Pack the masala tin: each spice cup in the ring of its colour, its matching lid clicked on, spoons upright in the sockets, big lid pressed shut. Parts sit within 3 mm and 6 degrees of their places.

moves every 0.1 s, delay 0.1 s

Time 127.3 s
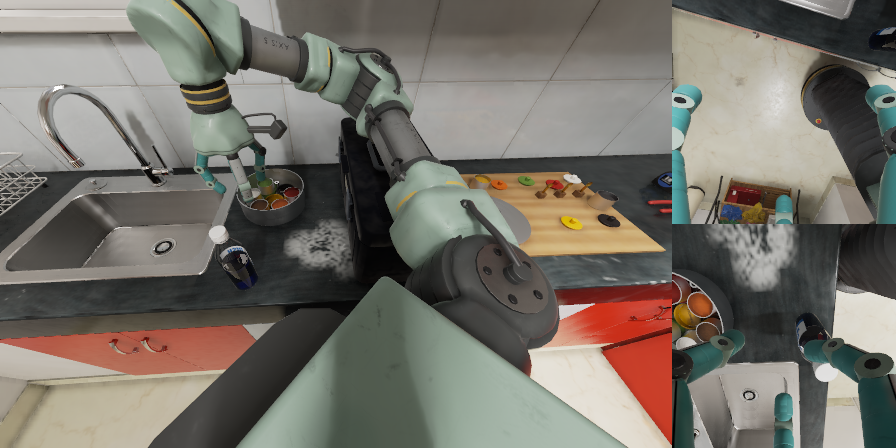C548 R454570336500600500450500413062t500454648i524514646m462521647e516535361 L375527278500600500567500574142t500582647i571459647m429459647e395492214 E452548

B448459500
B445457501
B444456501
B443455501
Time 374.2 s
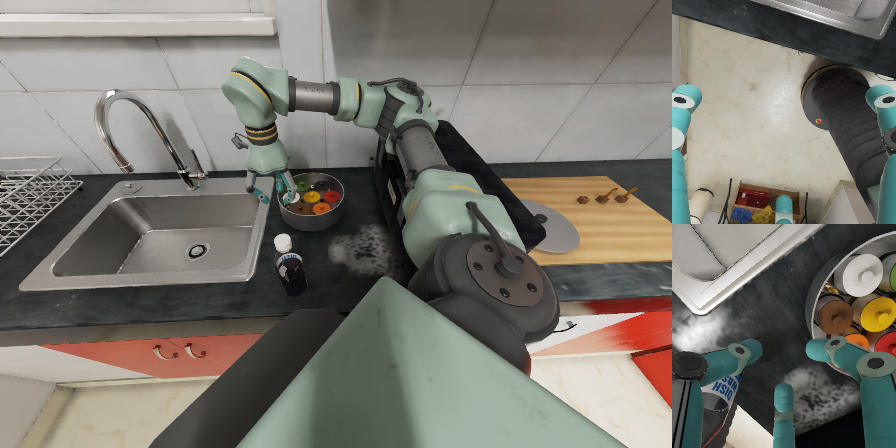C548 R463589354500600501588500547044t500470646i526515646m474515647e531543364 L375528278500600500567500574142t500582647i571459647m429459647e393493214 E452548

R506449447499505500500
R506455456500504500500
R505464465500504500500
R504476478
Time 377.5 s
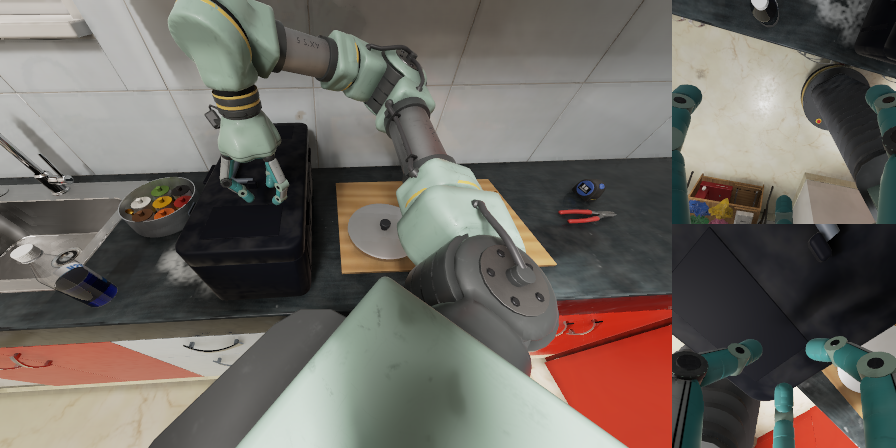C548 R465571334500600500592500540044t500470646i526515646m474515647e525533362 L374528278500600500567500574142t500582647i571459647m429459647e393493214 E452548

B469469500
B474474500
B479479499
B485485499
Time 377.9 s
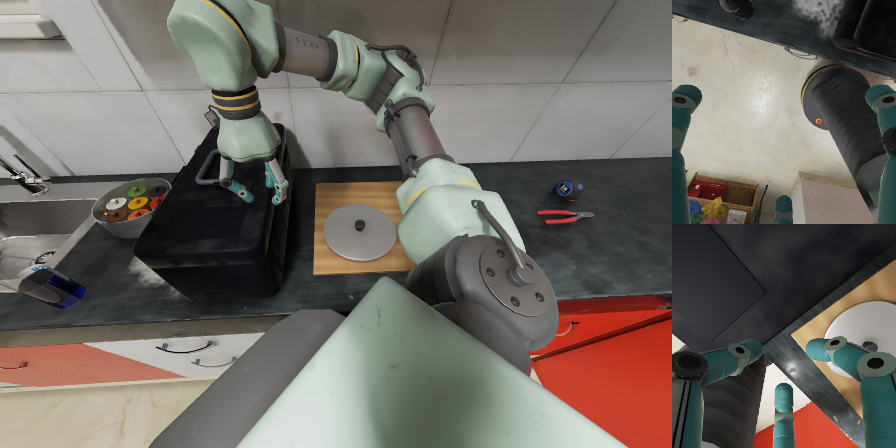C548 R464570334499600500592500540044t500470646i526515646m474515647e524533362 L374528278500600500567500574142t500582647i571459647m429459647e392493214 E452548

B490490500
B495495501
hold
hold
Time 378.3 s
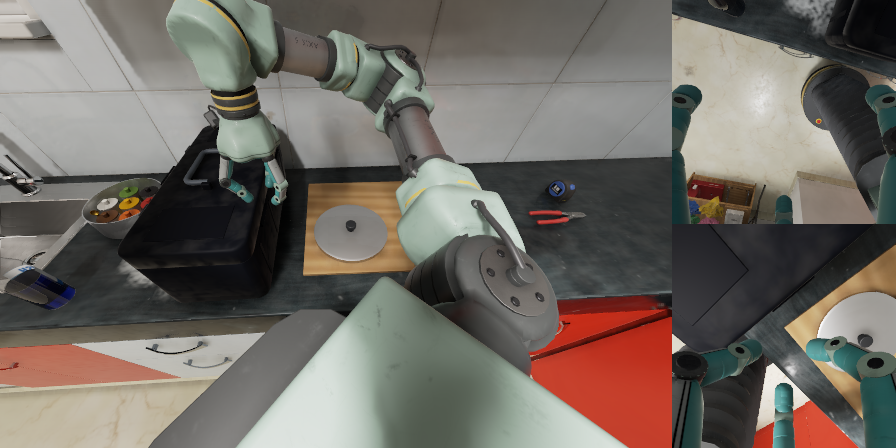C548 R464571334500600500592500540044t500470646i526515646m474515647e524533362 L374528278500600500567500574142t500582647i571459647m429459647e393493214 E452548

hold
hold
hold
hold
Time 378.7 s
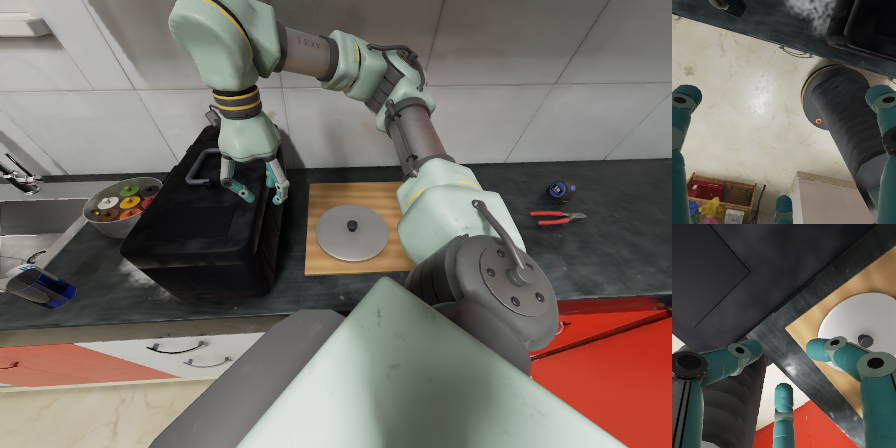C548 R465571334500600500592500540044t500470646i526515646m474515647e526533362 L375528278500600500567500574142t500582647i571459647m429459647e394493214 E452548

hold
hold
R511505504500501500500
R524511509500502500500 L501499498
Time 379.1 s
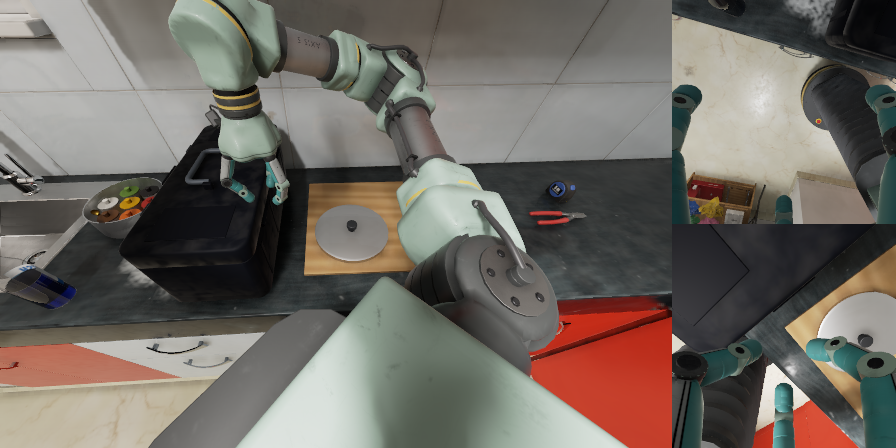C548 R466571335500600500592500540044t500470646i526515646m474515647e526534362 L375528278500600500567500574142t500582647i571459647m429459647e394493214 E452548

R541519517500504500500
R552524522500505500500
R559527526500505500500
R561529527500505500500
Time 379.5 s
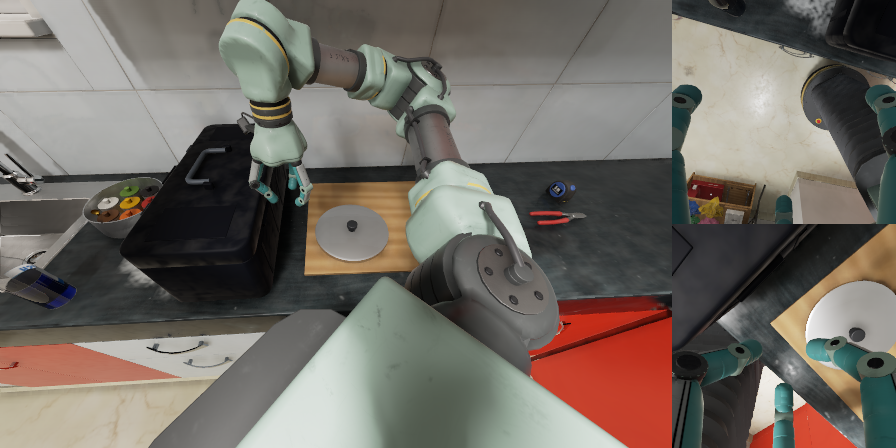C548 R479578341500600500593500536044t500470646i526515646m474515647e543539363 L375528278500600500567500574142t500582647i571459647m429459647e394493213 E452548

R562528528500505499500
R563527528500505499500
R564524528500506499500
R566521528500506500500
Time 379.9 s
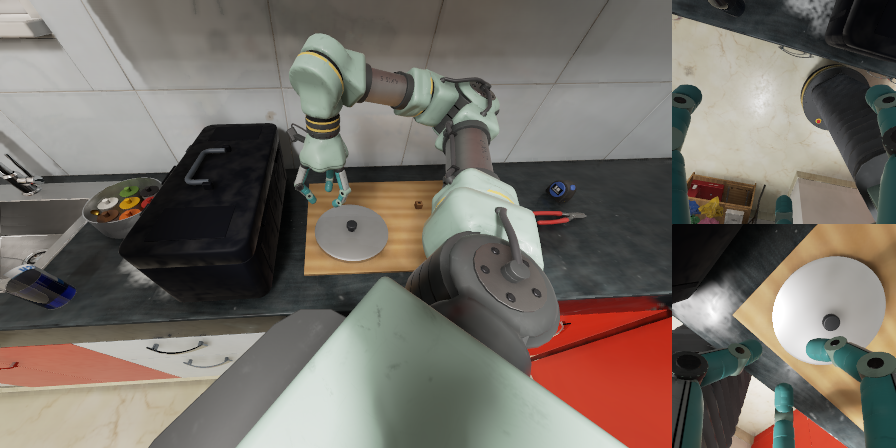C548 R498587350500600500595500531044t500470646i526515646m474515647e566545358 L375528278500600500567500574142t500582647i571459647m429459647e393493213 E452548

R566519528501506500500
R567517529501506500500
R567516529501506499500
R567516529500506499500
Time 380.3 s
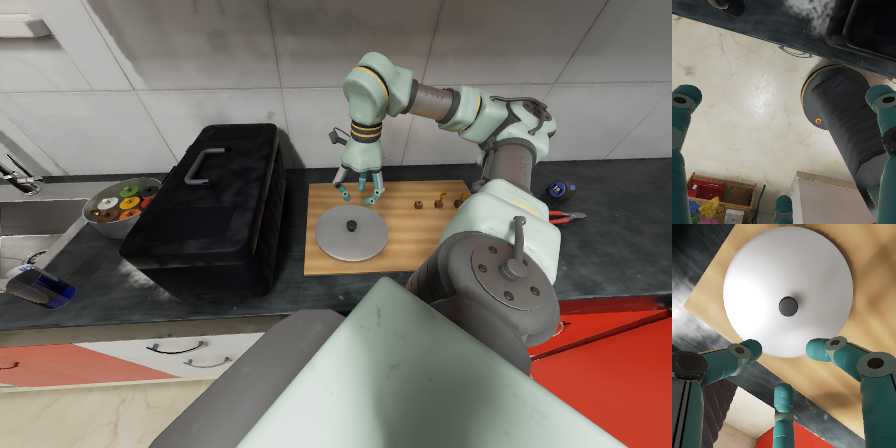C548 R519593360499600500597501524044t500470646i526515646m474515647e586550347 L375528278500600500567500574142t500582647i571459647m429459647e393493214 E452548

R566516529500506499500
R567516529500506500500
R567515529501506500500
R567515529501506500500e529504469
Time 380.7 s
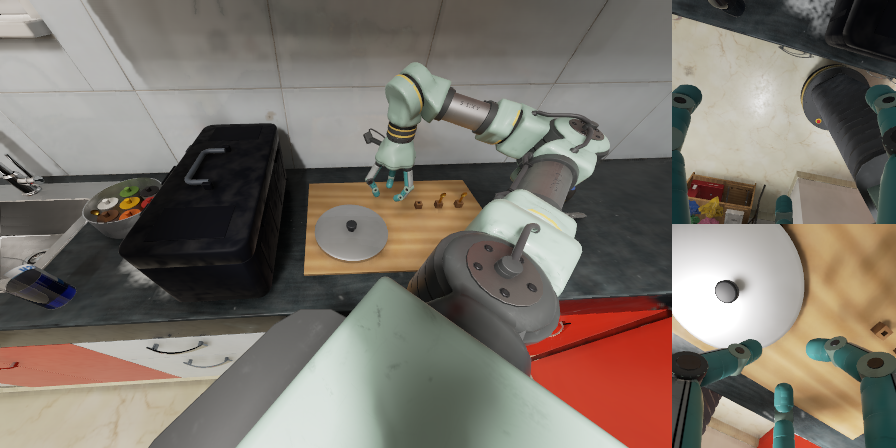C548 R539598369499600499598501518044t500470646i526515646m474515647e599552335 L375528278500600500567500574142t500582647i571459647m429459647e393493214 E452548

R567515529501506499500e524503473
R567515529501506499500e518503477
R567515529501505499500e514501481
R567516529501505499500e511501485
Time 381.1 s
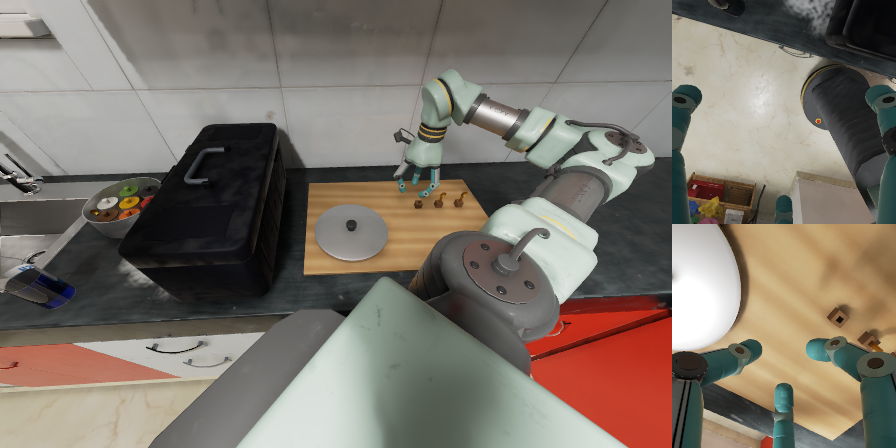C548 R559603379500600500599500512044t500470646i526515646m474515647e606552327 L374528278500600500567500574142t500582647i571459647m429459647e393493214 E452548

R567516529500505500500e508500490
R565515528500506500500e503500495
R555512524501505500500e501500499
R543509518501504499500e499501501
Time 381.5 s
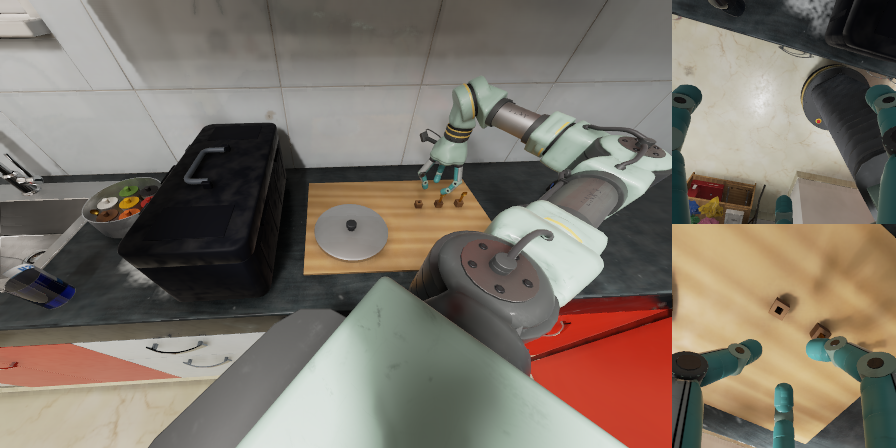C548 R579608388499600499600501506044t500470646i526515646m474515647e608552324 L374527278500600500567500574142t500582647i571459647m429459647e393493214 E452548

R527505510e499501502
Re498501502
hold
hold
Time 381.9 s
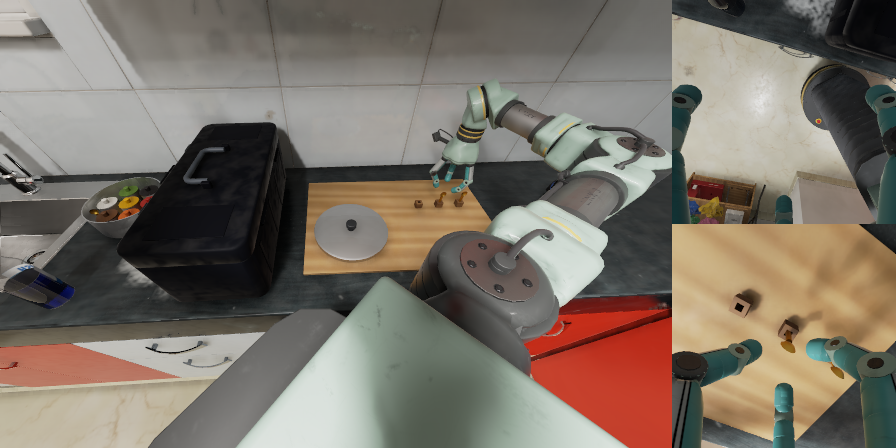C548 R586609391500600500600500505044t500470646i526515646m474515647e608552324 L374527278500600500567500574142t500582647i571459647m429459647e393492214 E452548

hold
hold
R500510500
R500520500
R500526500
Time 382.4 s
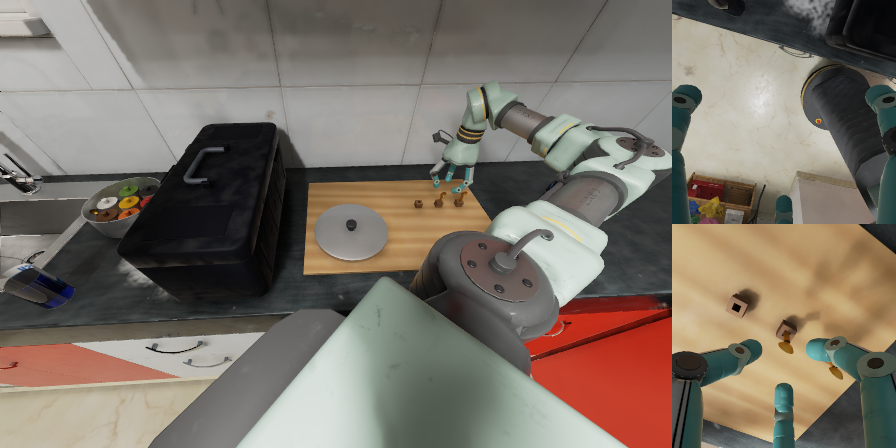C548 R586612391500600500600500504044t500470646i526515646m474515647e608553324 L374527278500600500567500574142t500582647i571459647m429459647e393492214 E452548

R500524499
R500516499
hold
L500499498
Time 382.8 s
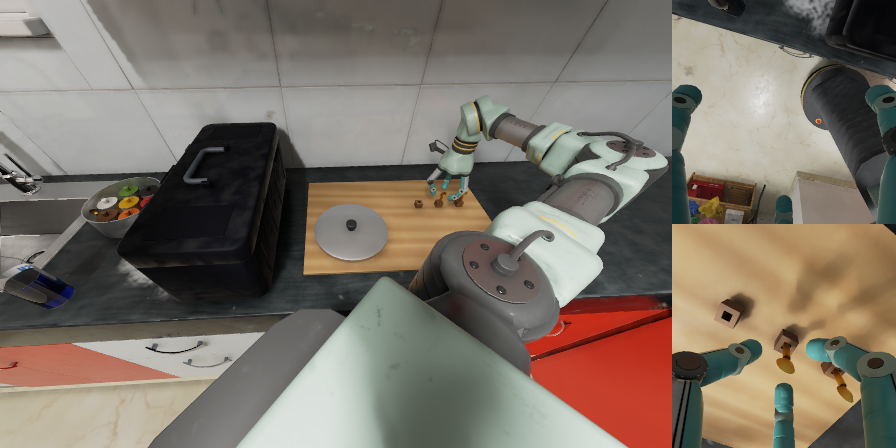C548 R586619392500600500600500504044t500470646i526515646m474515647e608554324 L374527278500600500567500574142t500582647i571459647m429459647e393492214 E452548

hold
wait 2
Ri494497501m506497501
hold
Ri494497501m506497501
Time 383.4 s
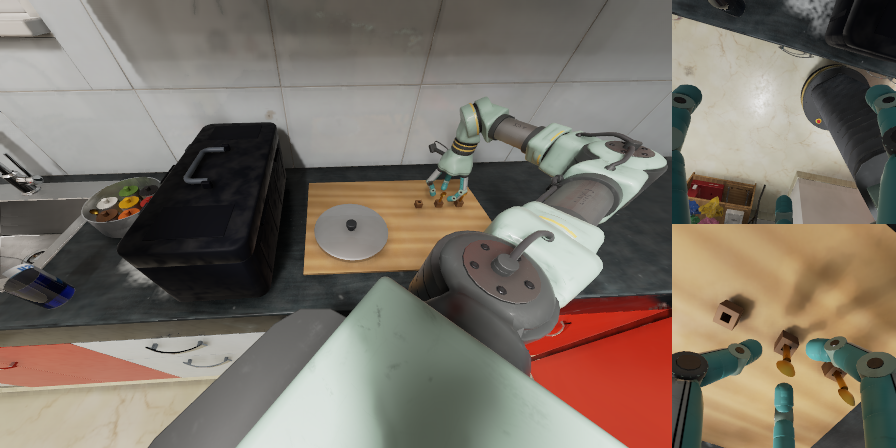C548 R586619392500600500600500504041t500470646i524514647m476514647e608554324 L374527278500600500567500574142t500582647i571459647m429459647e393492214 E452548

Ri494497501m506497501
Ri494497501m506496501
Ri494496500m507496500
Ri492495499m508495498
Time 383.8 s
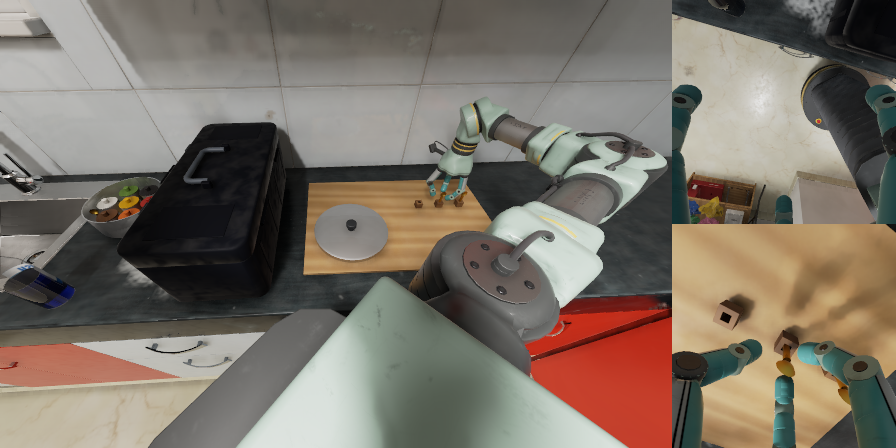C548 R586619392500600500600500504030t500470646i517510649m483510649e608554324 L374527278500600500567500574142t500582647i571459647m429459647e393492214 E452548

R500499498i491495498m509494497
Ri491495497m508495497
hold
Ri493497497m506497498
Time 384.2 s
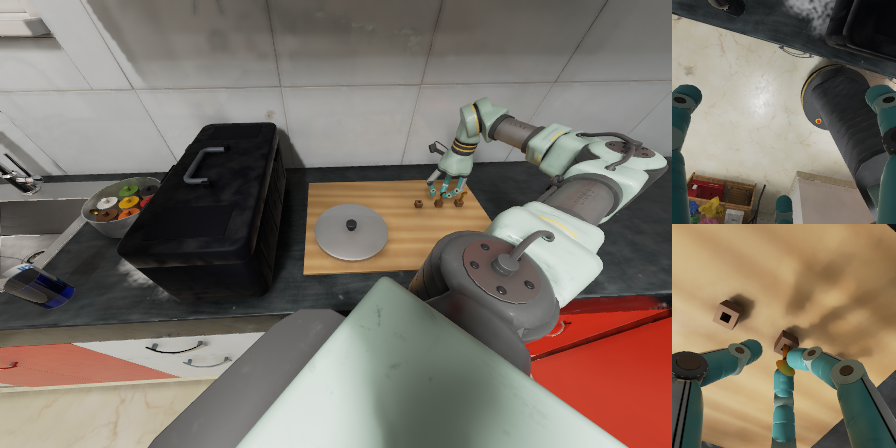C548 R586619391500600500600500504017t500470646i509505647m491504646e608554324 L374527278500600500567500574142t500582647i571459647m429459647e393492214 E452548

Ri490496496m509497497
R500498499i489496495m511498496
Ri488497494m513498494
R500497499i486497493m515499493
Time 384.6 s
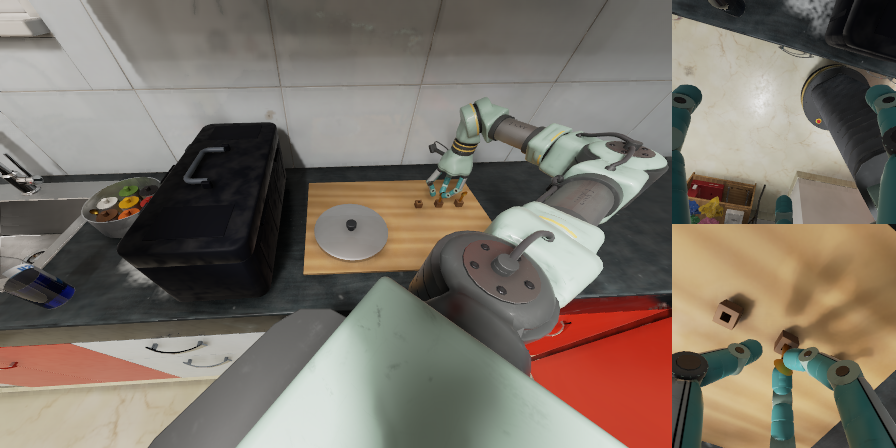C548 R586619391500600500600500504015t500470646i508503647m492503647e608554324 L374527278500600500567500574142t500582647i571459647m429459647e393492214 E452548

R499493499i485498492m515500492
R499487499
R500482498
R500477498e499498501 Le499501503
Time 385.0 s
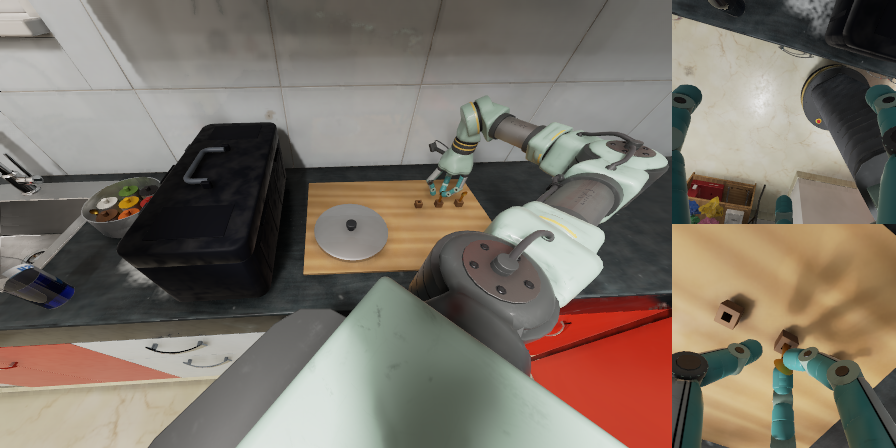C548 R586617392500600500600500504015t500470646i508503647m493503646e608553324 L374527278500600500567500574142t500582647i571459647m429459647e393492214 E452548

R500466498e499495502
R498454498e499492503
R489447493500503500500
R477447486500505500500
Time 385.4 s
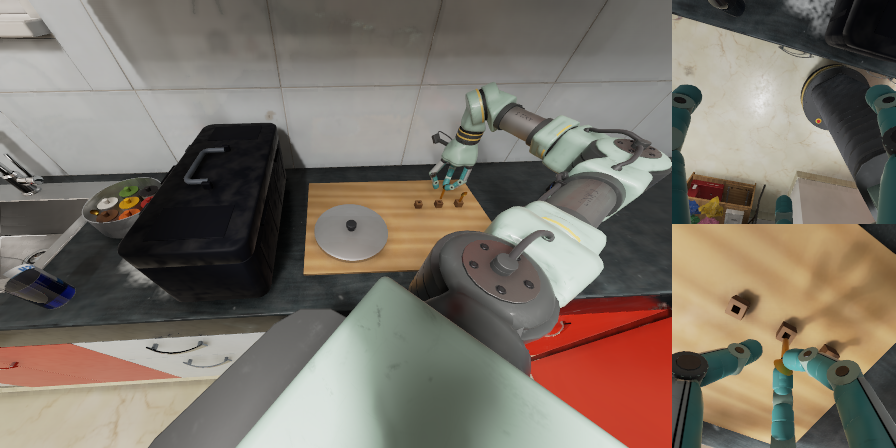C548 R586608391500600500600500504015t500470646i508503647m493503646e608552324 L374528278500600500567500574142t500582647i571459647m429459647e392493214 E452548

R460458477500509500500
R447470470500512500500
R439480466500514500500e494503509
R435485464500515500500e491506513
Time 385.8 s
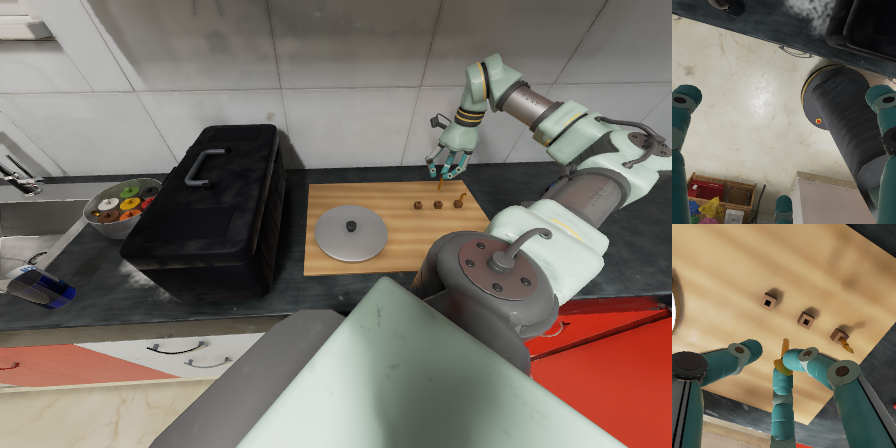C548 R574596385500600501600500495015t500470646i508503647m493503646e607550325 L374529278500600500567500574142t500582647i571459647m429459647e392494214 E452548

R433486463500515500500e487507519
R433487463499516501500
R433486462499516501500
R433487462499516501500
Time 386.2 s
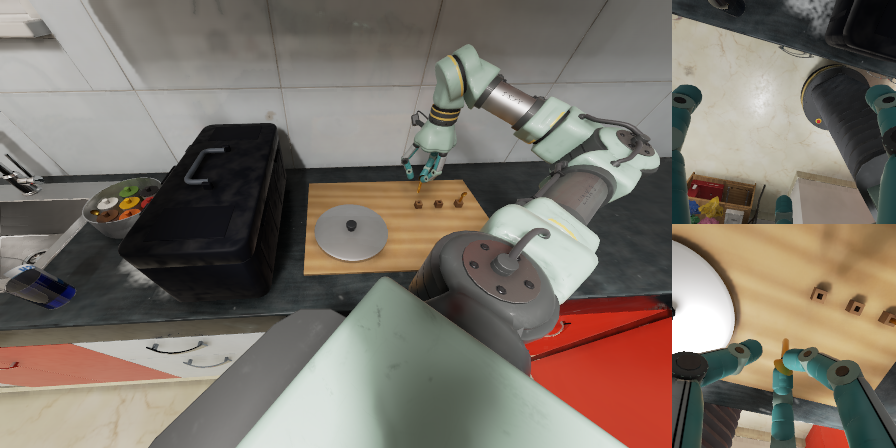C548 R553591374500600501598500479015t500470646i508503647m493503646e603551330 L374528278500600500567500574142t500582647i571459647m429459647e393493214 E452548

R433487462500515500500
R433487463500515500500
R433487462500515500500
R433486463499516501500
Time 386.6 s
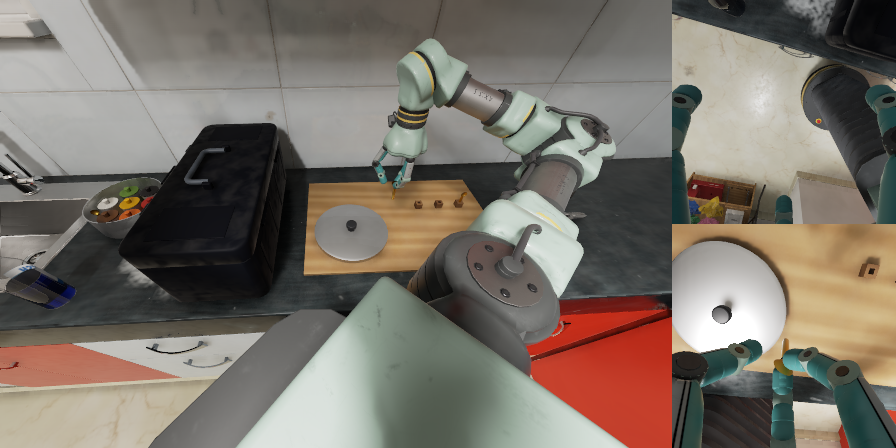C548 R532588363501600501593500463015t500470646i508503647m493503646e593550341 L374528278500600500567500574142t500582647i571459647m429459647e393493214 E452548

R434484462499517501500
R435480463499517501500e438483538
R436474464500516500500e432481537
R438468465500515500500e428478533
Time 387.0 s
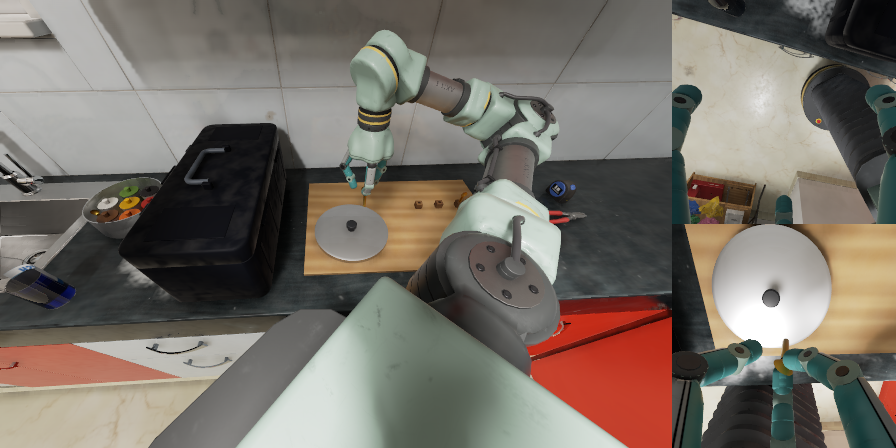C548 R511583352500600500585500448015t500470646i508503647m493503646e575546354 L375528278500600500567500574142t500582647i571459647m429459647e393493214 E452548

R441462466500515500500
R442458467500516501500
R444457468500516501500
R446458469500515500500e427466507
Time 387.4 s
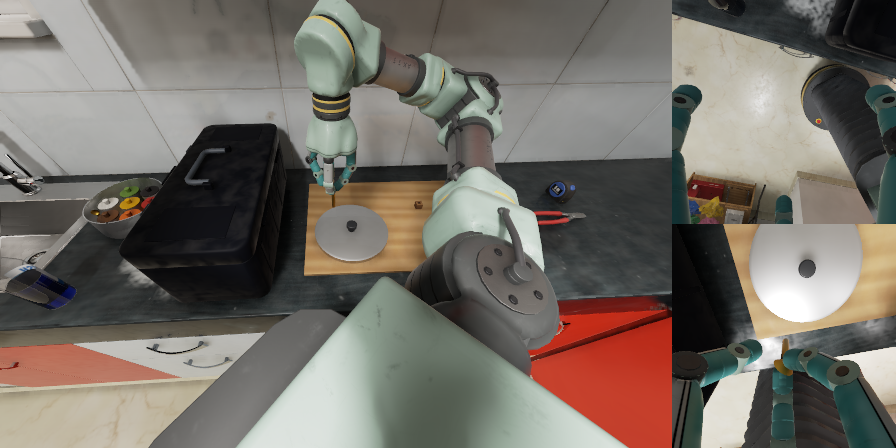C548 R493572342500600500575500434015t500470646i508503647m493503646e552539361 L375528278500600500567500574142t500582647i571459647m429459647e393493214 E452548

R454463473500513500500e440468502
R464470478500510500500
R478480486
R489489492
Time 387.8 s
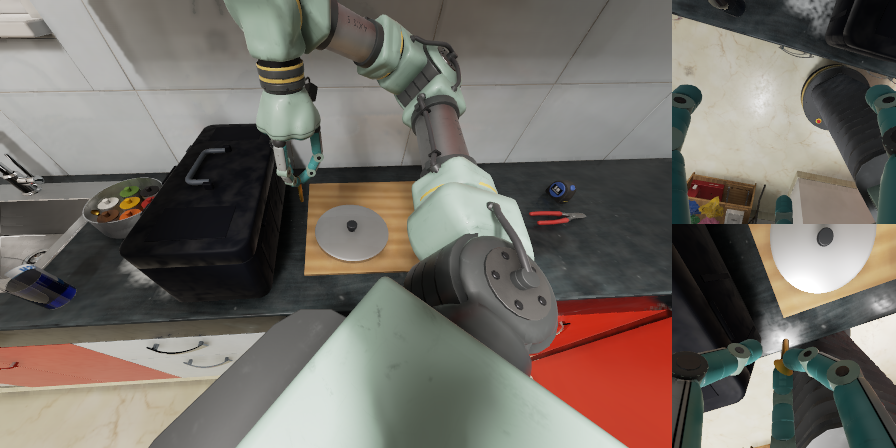C548 R479561335500600501566500425015t500470646i508503647m493503646e536530362 L375528278500600500567500574142t500582647i571459647m429459647e393493214 E452548

hold
R499498498
hold
hold
